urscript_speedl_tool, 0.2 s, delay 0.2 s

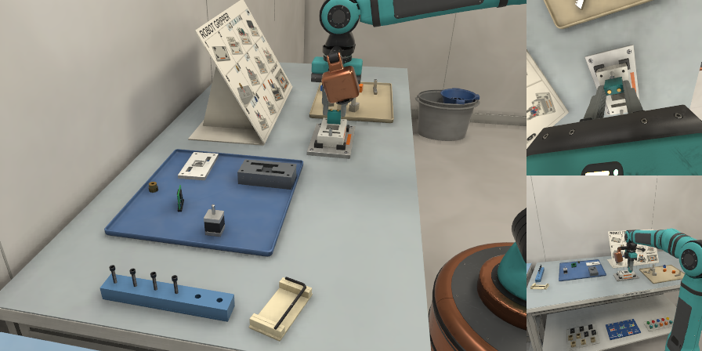R 162 424 1083, 0 100 0, 97 0 -22, 31. Camera 495, -1 48 87, 100 2 0

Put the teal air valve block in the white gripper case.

speedl(in_tool([0.000, 0.000, 0.021, 0.00, 0.00, 0.00]), a=5)
rq_move(206)
